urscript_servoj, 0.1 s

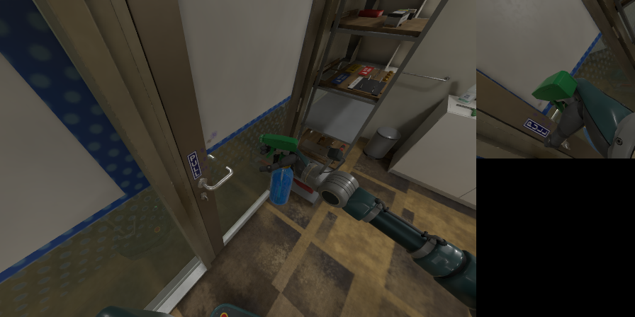R joints 52 49 -67 113 58 -9 92, 525 54 505, -8 99 -13, 100 9 0, 57, tips 5 -13 120, 21 60 125, 4 59 125, -9 19 69, -20 23 88. Torso joints 901. Base. Head 17 46. Camera 132 19 874, 67 21 -71, 29 -96 0
servoj([0.9112, 0.8563, -1.1781, 1.9756, 1.0110, -0.1489, 1.6116])
rq_move(102)
set_thumb([0.005, -0.013, 0.120])
set_index([0.021, 0.060, 0.125])
set_middle([0.004, 0.059, 0.125])
set_ring([-0.009, 0.019, 0.069])
set_little([-0.020, 0.023, 0.088])
set_torso([0.901])
set_base([0.000, 0.000, 0.0000])
set_head([0.2979, 0.7942])

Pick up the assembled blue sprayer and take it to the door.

servoj([0.7876, 0.7861, -1.1763, 1.9035, 0.9281, -0.0971, 1.5596])
rq_move(103)
set_thumb([0.005, -0.012, 0.120])
set_index([0.021, 0.061, 0.125])
set_ring([-0.009, 0.021, 0.063])
set_little([-0.018, 0.021, 0.086])
set_base([0.000, 0.000, -0.0001])
